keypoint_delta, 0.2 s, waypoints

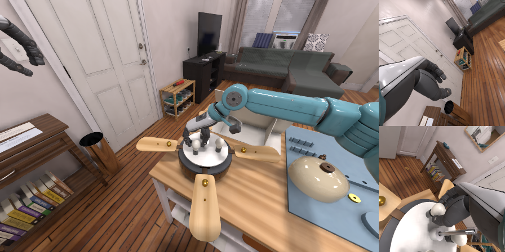R 26 356 333, 0 100 0, -99 0 16, 30, tips 14 23 125, 21 71 125, 4 66 126. L -388 78 334, -1 94 34, 5 34 -94, 26, tips 15 -26 124, 21 -68 125, 5 -68 125. Base. Head 0 39. Camera 544, 0 63 78, 100 0 0

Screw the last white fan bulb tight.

R500499499479500492521500508t502512497i500493498m500500499 L500500500500498504500501495t500500500i500499500m500501500 B500500500 E500500
